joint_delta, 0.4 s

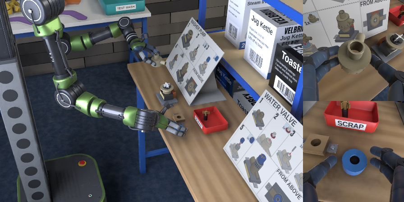R joints 44 4 89 57 -96 16, 546 -430 878, 82 3 -57, 16 -97 18, 61, tips 0 -40 145, 12 38 147, -12 38 146. L joints -9 4 104 59 -84 49, 585 -6 977, 65 -48 -59, -59 -81 0, 48, tips 0 34 145, 12 -31 146, -12 -31 146. Torso joints 667. Base. Camera 54 -1584 1904, 25 78 -58, 95 -31 -1

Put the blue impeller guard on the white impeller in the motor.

R500500500499500500476t500512500i500488500m500488500 L500500500500500500485t500468490i500527491m500526492 B500500500
